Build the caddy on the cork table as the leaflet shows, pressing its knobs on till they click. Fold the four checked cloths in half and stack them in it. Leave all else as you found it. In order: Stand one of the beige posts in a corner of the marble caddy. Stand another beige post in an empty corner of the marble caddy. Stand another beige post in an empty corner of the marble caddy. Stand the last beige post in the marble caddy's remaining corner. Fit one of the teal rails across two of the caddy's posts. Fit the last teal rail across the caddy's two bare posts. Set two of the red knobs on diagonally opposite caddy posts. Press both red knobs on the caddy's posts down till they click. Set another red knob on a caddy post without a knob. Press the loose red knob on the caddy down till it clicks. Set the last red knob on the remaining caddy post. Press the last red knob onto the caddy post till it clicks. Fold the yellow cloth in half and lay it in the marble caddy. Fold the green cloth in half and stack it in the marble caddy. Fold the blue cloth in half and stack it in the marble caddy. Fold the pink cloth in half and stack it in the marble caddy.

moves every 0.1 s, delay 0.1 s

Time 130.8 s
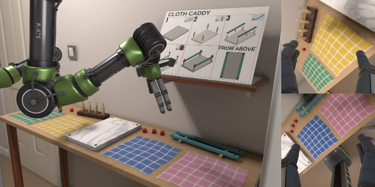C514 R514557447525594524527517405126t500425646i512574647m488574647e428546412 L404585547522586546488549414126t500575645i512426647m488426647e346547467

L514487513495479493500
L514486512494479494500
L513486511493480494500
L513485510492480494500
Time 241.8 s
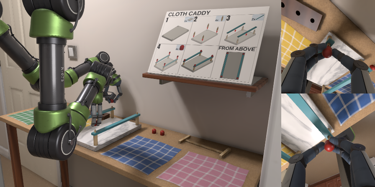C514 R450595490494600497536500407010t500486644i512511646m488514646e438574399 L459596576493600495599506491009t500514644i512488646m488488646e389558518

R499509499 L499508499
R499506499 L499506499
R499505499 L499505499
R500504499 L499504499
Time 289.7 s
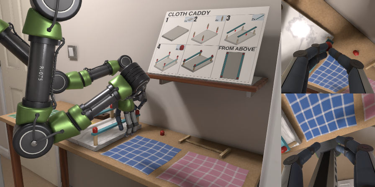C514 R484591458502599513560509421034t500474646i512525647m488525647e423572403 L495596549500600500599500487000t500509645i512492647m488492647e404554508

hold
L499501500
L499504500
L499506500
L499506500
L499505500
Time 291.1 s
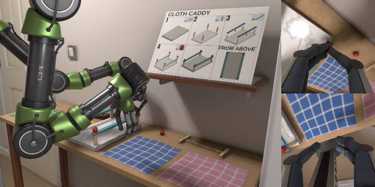C514 R484591458502599513560509421034t500474646i512525647m488525647e423572403 L496598549501600501599499488001t500510646i512492647m488492647e404553508

Lt500499500i500500499m500501500
Lt500498499
hold
Lt500498498
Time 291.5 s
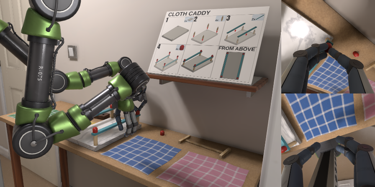C514 R484591458502599513560509421034t500474646i512525647m488525647e423572403 L496598549501600501599499488001t500509645i512491646m488491647e404553508

L498507499t500498499
L498503499i500502500m500503499
L498499499
L498497499
L498495499t500500501m500502500
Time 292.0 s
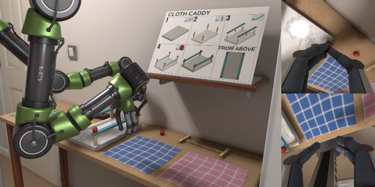C514 R484591458502599513560509421034t500474646i512525647m488525647e423572403 L496598549500600500599500487001t500509645i512491646m488491647e404553508

Lt500500502i500502500m500503500
hold
Li500499500m500501500
Lt500500499i500499500m500499500
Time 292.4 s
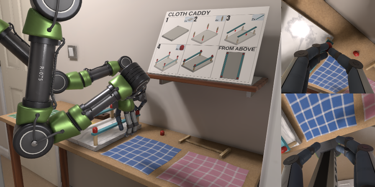C514 R484591458502599513560509421034t500474646i512525647m488525647e423572403 L495597549500600500599500487000t500509646i512493647m488493647e404554508

hold
Lt500502499i500497500m500496500
Lt500511500i500489500m500488500
Lt500512500i500488500m500487500
hold
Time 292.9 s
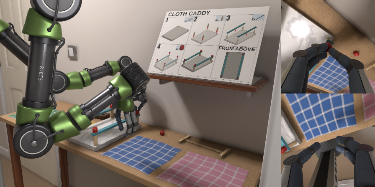C514 R484591458502599513560509421034t500474646i512525647m488525647e423572403 L495597549500600500599500487005t500512646i512489647m488490647e404554508

hold
hold
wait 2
L499503500
L499506500
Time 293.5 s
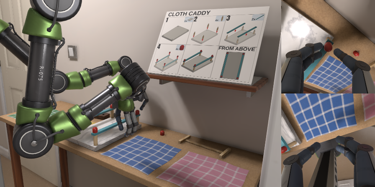C514 R484591458502599513560509421034t500474646i512525647m488525647e423572403 L495597549500600500599500487025t500521646i512480647m488479647e404554508

L499508500
L499509500
L499509499
L499509499
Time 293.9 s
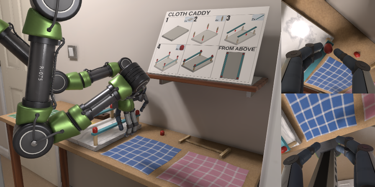C514 R484591458502599513560509421034t500474646i512525647m488525647e423572403 L495599549500600500599500487025t500521646i512480647m488479647e404554508

L499506499
hold
hold
hold
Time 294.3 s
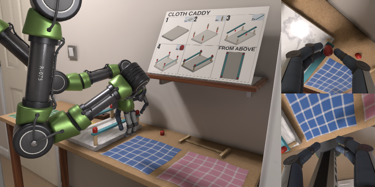C514 R484591458502599513560509421034t500474646i512525647m488525647e423572403 L495602549500600500599500487025t500521646i512480647m488479647e404554507

Lt500496500i500504500m500504500
Lt500495500i500505500m500505500
Lt500495500i500505500m500505500
Lt500495500i500505500m500505500
Lt500499500i500502500m500505500
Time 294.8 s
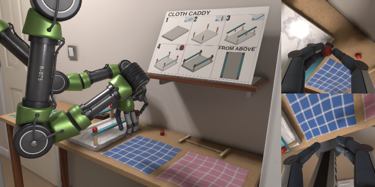C514 R484591458502599513560509421034t500474646i512525647m488525647e423572403 L495602549500600500599500487017t500517646i512483647m488483647e404554507

Li500500499m500502500
Lt500494497i500504498m500503498
Lt500489495i500508497m500506497
Lt500489496
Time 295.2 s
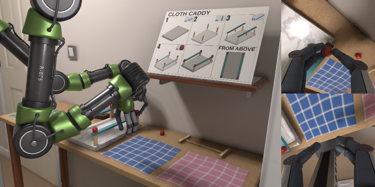C514 R484591458502599513560509421034t500474646i512525647m488525647e423572403 L495602549500600500599500487014t500516645i512485646m488485647e404554507

Lt500491497
Lm500507498
hold
hold
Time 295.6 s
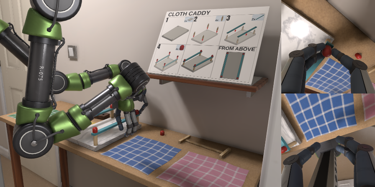C514 R484591458502599513560509421034t500474646i512525647m488525647e423572403 L495602549500600500599500487012t500514645i512485646m488485646e404554507

hold
L499498500
L499497500
L499496500
L499495499
hold
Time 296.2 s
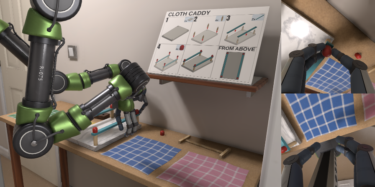C514 R484591458502599513560509421034t500474646i512525647m488525647e423572403 L495601549500600500599500487012t500514645i512485646m488486646e404554507

hold
hold
hold
L499501500
L499502500
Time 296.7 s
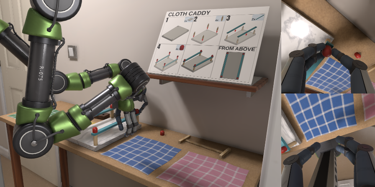C514 R484591458502599513560509421034t500474646i512525647m488525647e423572403 L496601549500600500599500487012t500514645i512486646m488486646e404554507

L499503500
L499503500
hold
hold
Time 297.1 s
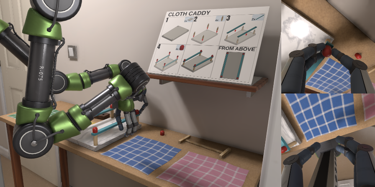C514 R484591458502599513560509421034t500474646i512525647m488525647e423572403 L496602549500600500599500487012t500514645i512486646m488486646e404554507

L499500499
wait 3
Lt500496499i500503499m500504499
Lt500501500i500500501m500501500
Lt500501500i500498500m500498500
Lt500503500i500497500m500497500
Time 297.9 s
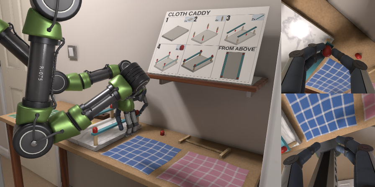C514 R484591458502599513560509421034t500474646i512525647m488525647e423572403 L496602549500600500599500487014t500516645i512485647m488485647e404554507

Lt500503500i500496500m500496500
Lt500508500i500492500m500491500
Lt500508500i500492500
Li500494500
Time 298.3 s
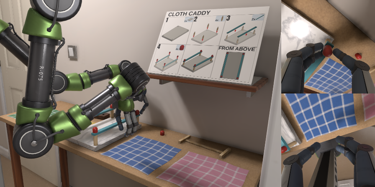C514 R484591458502599513560509421034t500474646i512525647m488525647e423572403 L496602549500600500599500487025t500521645i512479647m488479647e404554507

hold
hold
Lt500501500
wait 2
L499493500
L498486499
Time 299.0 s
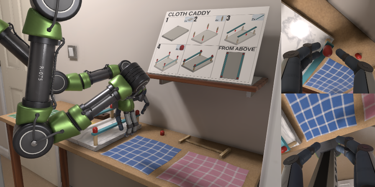C514 R484591458502599513560509421034t500474646i512525647m488525647e423572403 L496602549500600500599500487034t500526645i512475647m488475647e404554507

L498478499
L499475498500499499500
L502477494501498497500
L507482488502497494500
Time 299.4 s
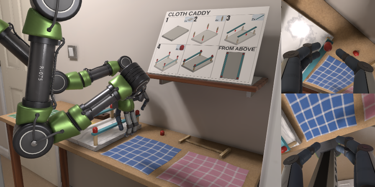C514 R484591458502599513560509421034t500474646i512525647m488525647e423572403 L496596549500600501599500488034t500526645i512475647m488475647e404554507

L512491481504496491500
L517498475505495488500
L522507471506494486500
L525514470506493485500
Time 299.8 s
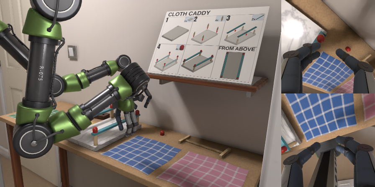C514 R484591458502599513560509421034t500474646i512525647m488525647e423572403 L500593543511599505599490493034t500526645i512475647m488475647e402557503

L528526473504494487500
L529535476502495490500
L527540480501496494500
L524538484501496495500
